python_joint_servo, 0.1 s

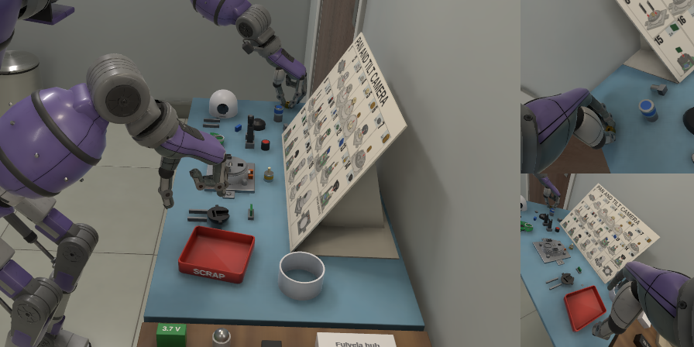R joints 73 50 -19 108 68 -88 -2, 536 -246 153, 0 0 -100, 82 57 -1, 46, tips 15 5 124, 15 88 125, 7 44 74, -10 40 66. L joints 119 65 -108 82 73 -34 30, 605 396 17, 0 0 -100, -100 0 0, 6, tips 15 -35 124, 25 -56 126, 6 -55 125, -10 -40 60. Torso joints 351. Base. Camera 721 -887 633, -11 83 -55, 98 17 6
right.servo_j([1.278, 0.866, -0.335, 1.885, 1.189, -1.533, -0.039])
right.gripper.move(0.046)
right.move_thumb(0.015, 0.005, 0.124)
right.move_index(0.015, 0.088, 0.125)
right.move_middle(0.007, 0.044, 0.074)
right.move_ring(-0.010, 0.040, 0.066)
left.servo_j([2.068, 1.136, -1.892, 1.439, 1.273, -0.594, 0.517])
left.gripper.move(0.006)
left.move_thumb(0.015, -0.035, 0.124)
left.move_index(0.025, -0.056, 0.126)
left.move_middle(0.006, -0.055, 0.125)
left.move_ring(-0.010, -0.040, 0.060)
torso.move(0.351)
base.move(0.000, 0.000, 0.000)

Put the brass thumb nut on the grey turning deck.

right.move_index(0.015, 0.089, 0.125)
left.servo_j([2.084, 1.145, -1.883, 1.452, 1.281, -0.616, 0.508])
left.gripper.move(0.000)
left.move_thumb(0.016, -0.045, 0.121)
left.move_index(0.023, -0.049, 0.123)
left.move_middle(0.005, -0.049, 0.123)
left.move_ring(-0.010, -0.041, 0.057)
